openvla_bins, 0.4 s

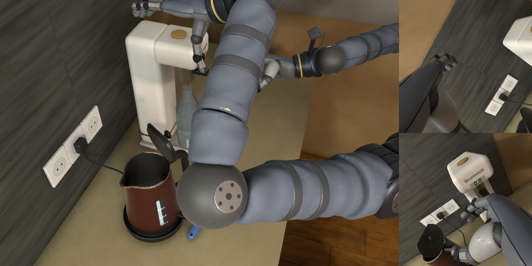R 108 -124 898, -76 64 -10, -57 -59 58, 52, tips 15 14 125, 24 81 126, 6 80 125, -10 40 66, -21 39 59. L -55 -172 692, -44 63 64, 68 70 -22, 96, tips 15 36 107, 22 -129 107, 4 -130 109, -13 -130 105, -31 -125 84. Camera 932, 0 -70 -71

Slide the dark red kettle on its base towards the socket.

128 128 128 128 128 128 139 128 128 128 128 128 128 128 128 128 128 128 128 128 128 128 89 153 145 177 103 107 255 128 128 128 128 128 128 128 128 128 128 128 128 128 128 128
